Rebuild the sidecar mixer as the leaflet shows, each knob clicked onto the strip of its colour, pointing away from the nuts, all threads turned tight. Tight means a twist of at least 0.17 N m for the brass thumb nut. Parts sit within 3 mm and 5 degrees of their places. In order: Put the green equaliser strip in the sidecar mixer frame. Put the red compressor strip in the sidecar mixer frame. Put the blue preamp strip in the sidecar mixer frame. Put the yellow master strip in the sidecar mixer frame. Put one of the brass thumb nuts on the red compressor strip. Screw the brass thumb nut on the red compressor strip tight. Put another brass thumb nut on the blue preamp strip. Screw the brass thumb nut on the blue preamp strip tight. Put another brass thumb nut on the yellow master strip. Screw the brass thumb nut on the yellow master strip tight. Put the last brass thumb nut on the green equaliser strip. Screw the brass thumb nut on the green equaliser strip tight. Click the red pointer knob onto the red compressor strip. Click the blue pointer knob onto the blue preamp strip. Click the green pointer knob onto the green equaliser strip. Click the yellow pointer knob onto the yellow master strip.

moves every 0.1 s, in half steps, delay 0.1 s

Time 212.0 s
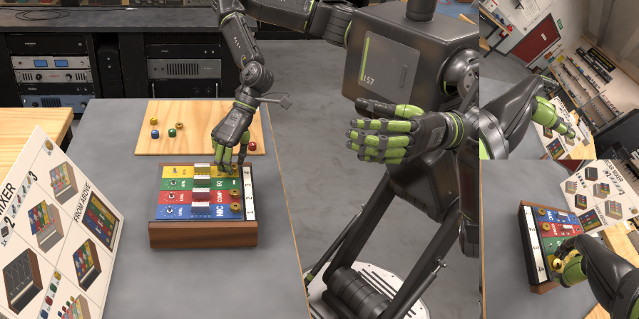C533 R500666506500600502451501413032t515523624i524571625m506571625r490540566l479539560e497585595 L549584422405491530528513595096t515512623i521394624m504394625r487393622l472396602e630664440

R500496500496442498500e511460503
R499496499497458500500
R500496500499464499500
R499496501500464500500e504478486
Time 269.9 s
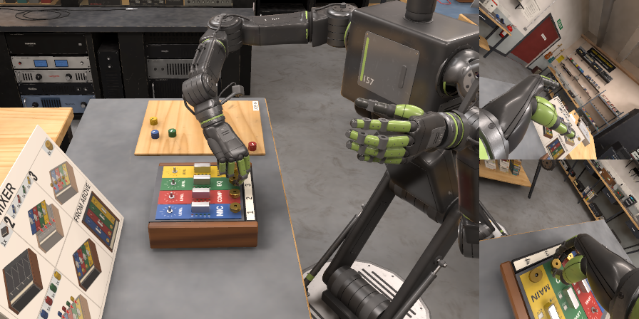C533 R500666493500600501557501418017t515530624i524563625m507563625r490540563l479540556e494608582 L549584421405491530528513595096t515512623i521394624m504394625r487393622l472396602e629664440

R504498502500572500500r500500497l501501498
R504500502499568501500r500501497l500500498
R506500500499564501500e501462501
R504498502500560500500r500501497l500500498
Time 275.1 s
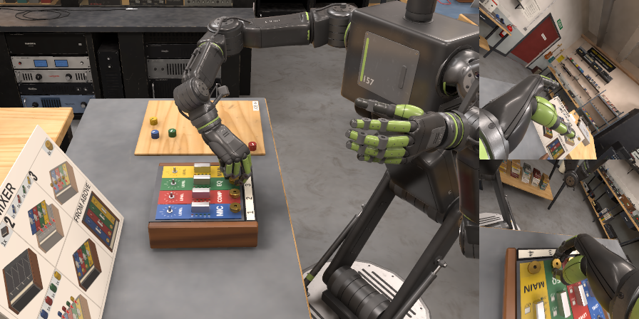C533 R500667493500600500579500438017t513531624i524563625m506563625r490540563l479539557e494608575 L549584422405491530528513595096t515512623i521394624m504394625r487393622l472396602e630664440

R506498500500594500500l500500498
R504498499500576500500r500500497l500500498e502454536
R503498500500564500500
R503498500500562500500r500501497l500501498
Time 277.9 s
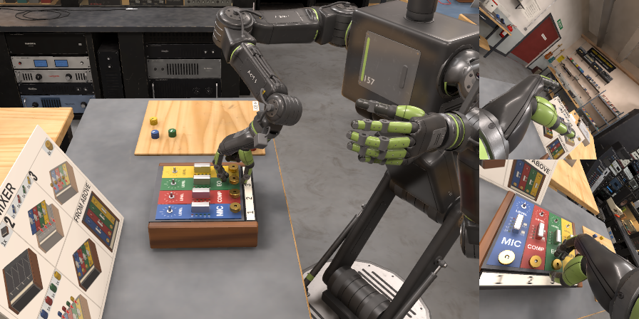C533 R500666492500600500403500524032t515523625i524570625m506570625r490541564l478540558e499595553 L549584421405491530528513595096t515512623i521394624m504394625r487393622l472396602e630664440

R501498504499394499500r500500502l501500501
R501498504499392499500e485484597
R501498501497392500500
R501498501497396500500e497488583
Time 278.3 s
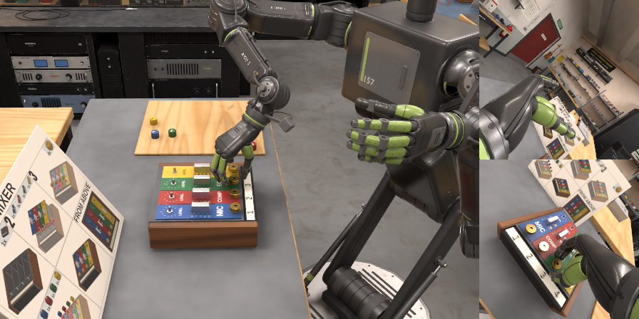C533 R500667492500600501416501446032t515523625i524570625m506570625r490541566l479540559e495591571 L549584421405491530528513595096t515512623i521394624m504394625r487393622l472396602e630664440

R503498503499408499500
R501496501499418499500e505472536
R501498501497430497500e508462512
R499496501497444497500
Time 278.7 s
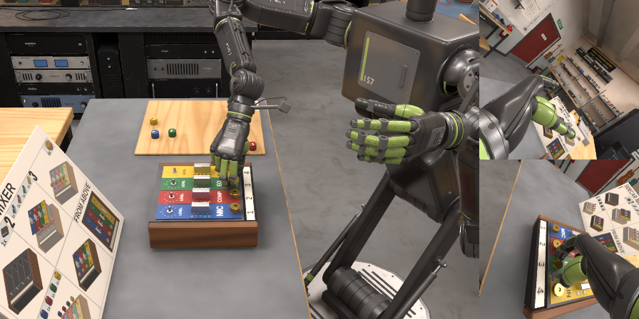C533 R501667493500600501474501404032t515523625i524570625m506570625r490541566l479540559e496584584 L549584421405491530528513595096t515512623i521394624m504394625r487393622l472396602e630664440

R499496501497452500500
R497496500499454501500e497518506
R500498500499454501500e491552517
R501500501500446500500e488580516
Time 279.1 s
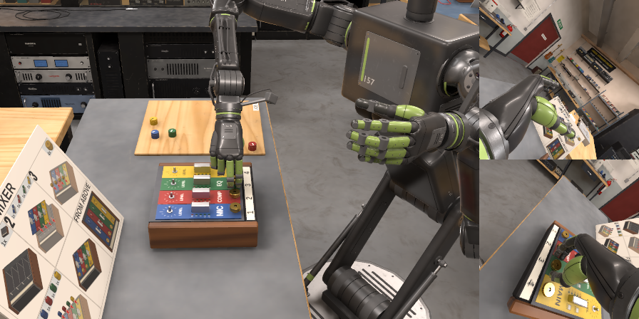C533 R500666492500600500509500400032t515523625i524570625m506570625r490541566l479540559e495587585 L549584421405491530528513595096t515512623i521394624m504394625r487393622l472396602e630664440

R500498503500436500500e490594507
R501498504499432499500t500502500i500499500m500499500e496588496
R501498504497422500500t500506500i500495500m500495500
R501498501499406501500
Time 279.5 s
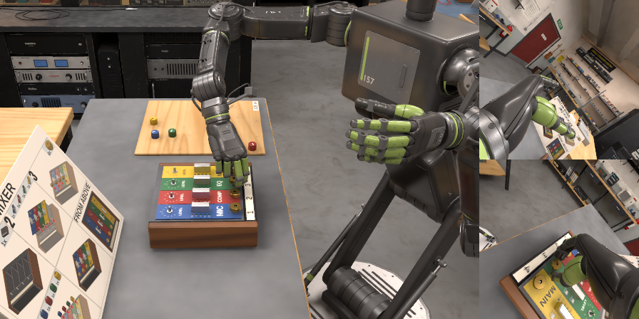C533 R500667493500600501550500413031t515524625i524570625m506570625r490541566l479540559e494602586 L549585421405491530528513595096t515512623i521394624m504394625r487393622l472396602e630664440

R500496500499396501500t500506500i500495500m500495500
R500500500500392500500t500505500i500495500m500495500
R500498500500404500500t500500499i500495500m500495500e515504403
R501498501501424501500i500497500m501500500
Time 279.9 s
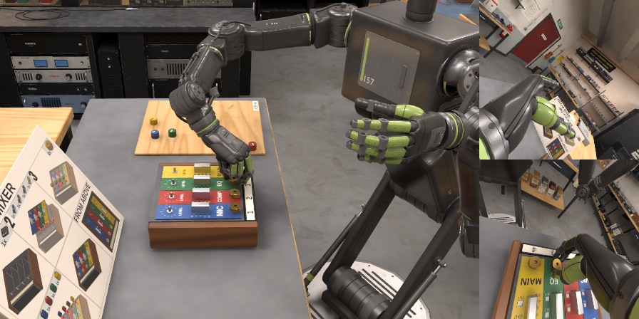C533 R500667493501600500596499472019t515529625i524563626m506563626r490541566l479540559e495609569 L549584421405491530528513595096t515512623i521394624m504394625r487393622l472396602e630664440

R501498501500474503500t500508498m500499499r500500499
R500498503501544501500t500514497i499496498m500497498r500500497l500500498
R501498504501588501500t500516496i499495498m500495498e486494586
R503498503501602501500t501512497i499496498r500500497l500500497
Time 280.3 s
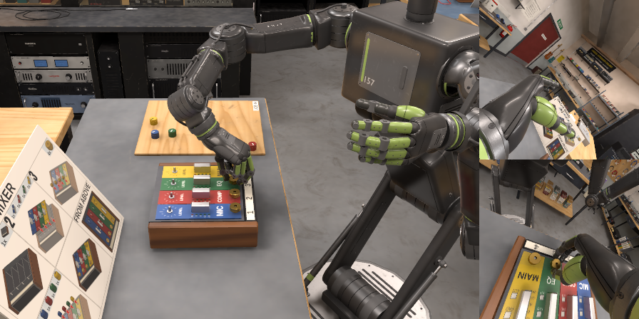C533 R500667492500600500595500470017t514530624i524563625m506563625r490541565l479540558e496609565 L549584421405491530528513595096t515512623i521394624m504394625r487393622l472396602e630664440

R504498502500602500500t503513497i499495499m500495498r500500497e494482592
R504498502500600500500t504514496i499494498m500494497l501501498
R506498500500590500500t505515496r499500497l501501498e500450554 Le499500499
R504498499500572500500l500501498e502430523
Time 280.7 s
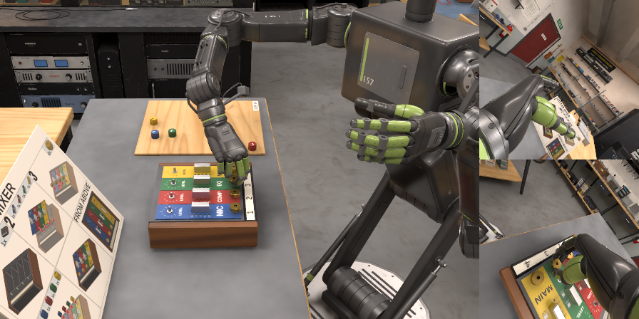C533 R500667493500600501543501410017t513530624i524562625m507563624r490541561l479540555e494602586 L549584422405491530528514595096t515512623i521394624m504394625r487393622l472396602e630664440

R504498499500558500500r500500497l500500498e504422502
R506498500499554501500m499494498r500501497l500500498e508424490
R504498502499552501500
R504498502500550500500r500501498l500501498e505470490
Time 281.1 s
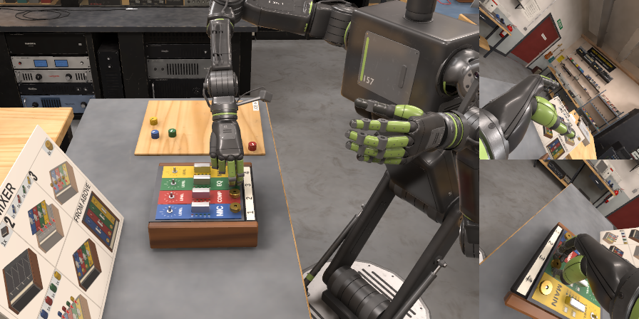C533 R500667493500600500502500400017t514531624i524562625m506563625r490541558l479541552e496587586 L549584421405491530528513595096t515512623i521394624m504394625r487393622l472396602e630664440

R506500500501550501500
R506500500501550501500
R506500500501558501500r499501499
R503500500501574501500
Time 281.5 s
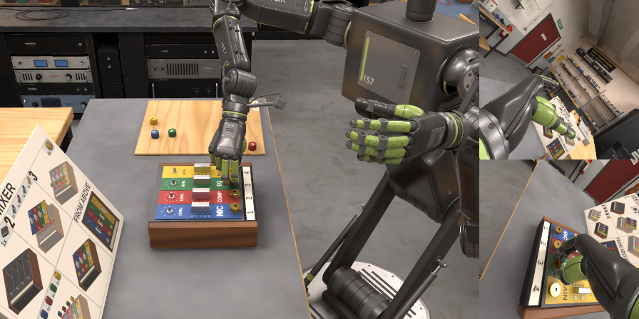C533 R500667493500600501469501405017t514531624i524563625m506563625r490542556l478542551e496586585 L549584421405491530528513595096t515512623i521394624m504394625r487393622l472396602e630664440

R503500500501586501500e495520456
R501500499501594501500
R501498499500600503500e504508412
R500498500500604503500
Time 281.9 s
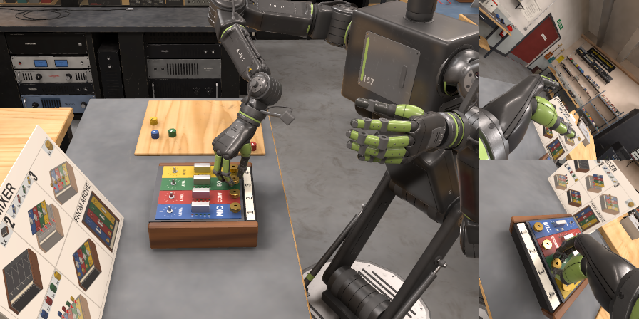C533 R500666493501600500417501445017t515531624i524563625m506563625r490542556l478542551e495591577 L549584421405491530528513595096t515512623i521394624m504394625r487393622l472396602e630664440

R500498500503604503500e515516403
R500498500503604503500
R500498500503598503500t503510498i499495499m500496499e521522422
R499498501501574501500t501503500i500499500m500499500
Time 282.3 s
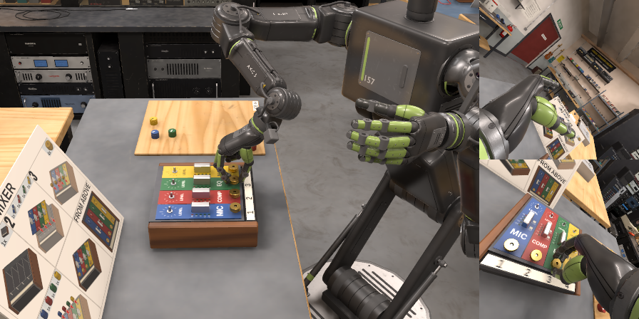C533 R501667492501600499402501519017t515531624i524563625m506563625r490542556l478542551e497594558 L549584421405491530528513595096t515512623i521394624m504394625r487393622l472396602e630664440

R499498501501548501500t500499500i500501500m500501500
R500498503501524501500t500497500i500504500m500503500
Rt501494500i500506500m500505500r500500501
Rt501493499i500506500m500507500r500498503l500500503
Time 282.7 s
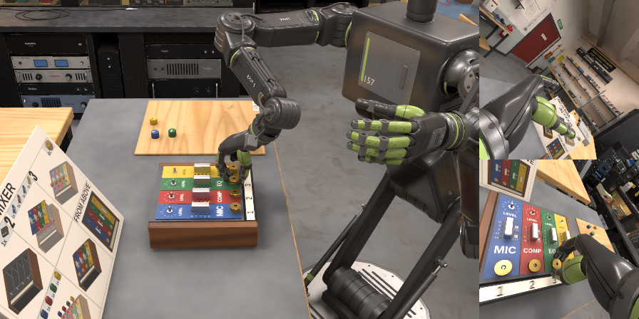C533 R500667492500600500412500548024t515527625i524567625m506566625r490542556l478542551e500597550 L549584421405491530528513595096t515512623i521394624m504394625r487393622l472396602e630664440

R501498501500500500500t500495499m500504500r500498506l500499503
Rt500498500r500499504l501498506
R500498503500494500500i499500500m501500500r500500503l500499503
R500498503500478500500t500501500r500500502l500500503
